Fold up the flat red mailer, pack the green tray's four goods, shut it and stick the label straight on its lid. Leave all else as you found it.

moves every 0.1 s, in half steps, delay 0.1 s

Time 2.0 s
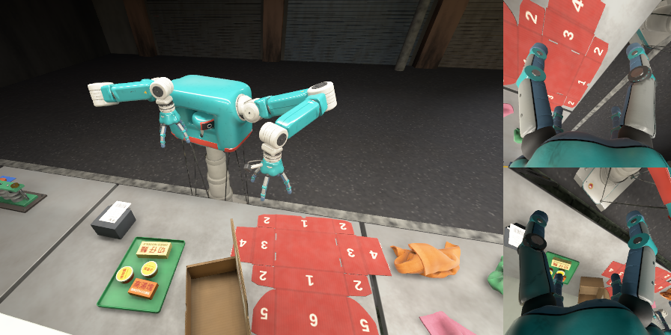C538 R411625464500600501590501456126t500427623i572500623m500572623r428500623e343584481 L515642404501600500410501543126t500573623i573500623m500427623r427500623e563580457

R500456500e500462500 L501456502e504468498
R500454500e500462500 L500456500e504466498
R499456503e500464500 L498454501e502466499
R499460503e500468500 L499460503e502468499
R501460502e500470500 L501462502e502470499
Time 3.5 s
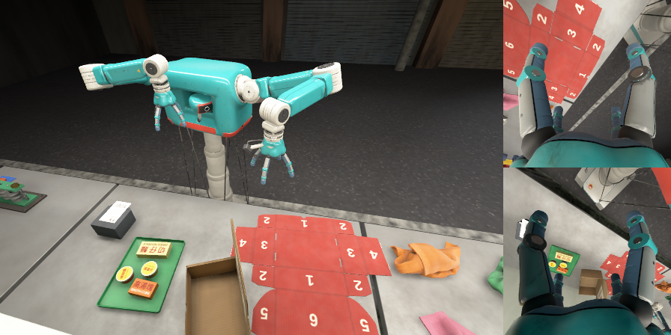C538 R411606464500600501590501456126t500427623i572500623m500572623r428500623e343566481 L515623404501600500410501543126t500573623i573500623m500427623r427500623e565563456

B498500491
B496500481
B494500472
L499496503 B492499464
B490498458
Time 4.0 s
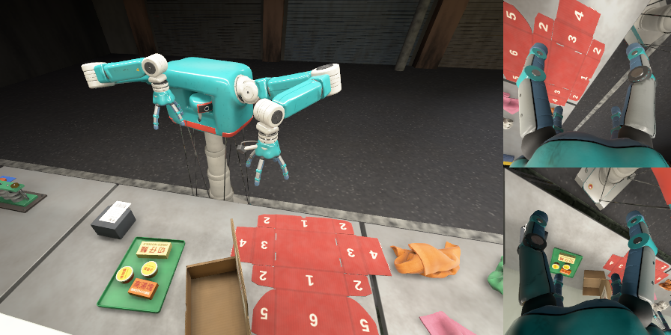C538 R409606467500600501587501451126t500427623i572500623m500572623r428500623e342566487 L510623402501600500412501548126t500573623i573500623m500427623r427500623e563563452

R498498501 B489497450
B487496441
B486495432
L500498500 B485494423
L497498499 B484493415
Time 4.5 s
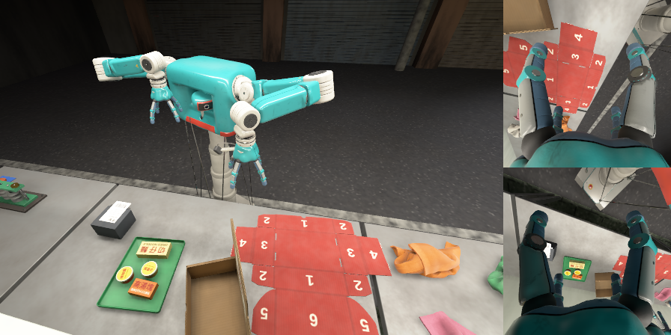C538 R403606479500600501578501437126t500427623i572500623m500572623r428500623e341566508 L491623397501600500422501562126t500573623i573500623m500427623r427500623e553564438

B483492406
R501498502 B483491397
R499498503 B483490391
L497498499500502500500 B482489388
L498498501 B482488387
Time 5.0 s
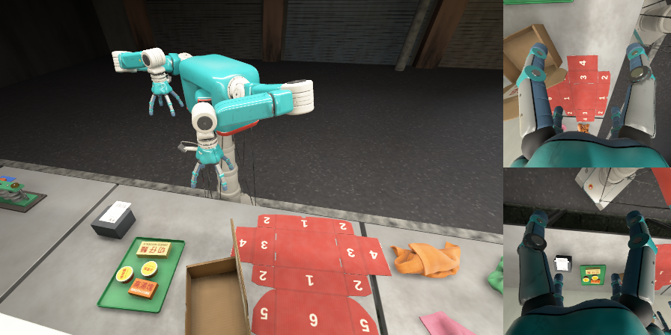C538 R397606497500600501559501419126t500427623i572500623m500572623r428500623e345566540 L461623395501600500441501580126t500573623i573500623m500427623r427500623e533565419

B482486388
B482484390
B482482390
B482480392
B482479396
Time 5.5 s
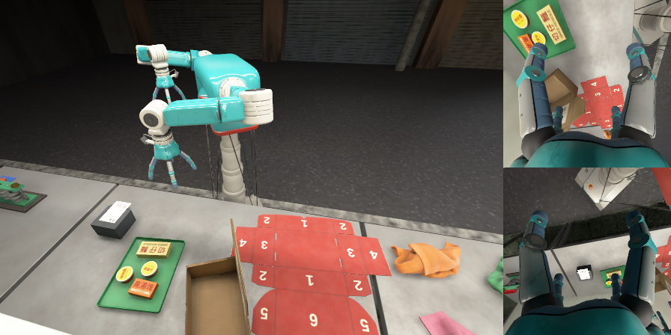C538 R395606518500600501532501405126t500427623i572500623m500572623r428500623e358566574 L426623401501600499468501595126t500573623i573500623m500427623r427500623e501565402

B483477401
B484475405
B485473410
B486472415
B487470423
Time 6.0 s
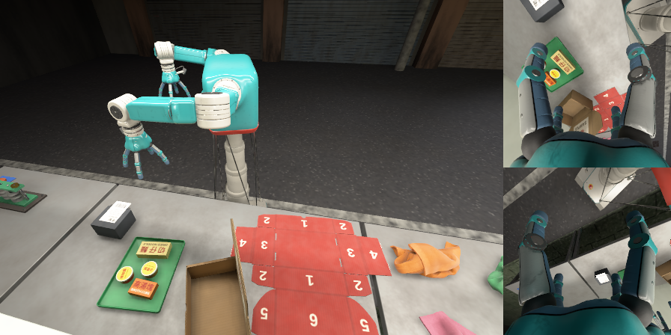C538 R398606534500600501508501400126t500427623i572500623m500572623r428500623e376566599 L399623414501600499492501600126t500573623i573500623m500427623r427500623e471565397

L502498499 B488468432
B489467442
B491465454
L502498499500498500500 B492464465
B494463481
